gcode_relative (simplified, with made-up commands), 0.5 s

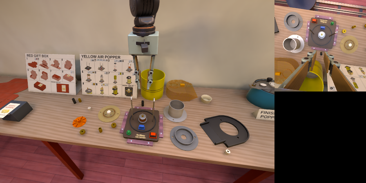R 718 402 183, -5 -1 -100, 0 100 -1, 31. Base. Camera 202 349 545, 77 13 -62, 14 -99 -3

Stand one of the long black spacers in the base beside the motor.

G91 G1 X22.0 Y8.2 Z-85.7 A-0.2 B-1.4 C0.0 S30.9
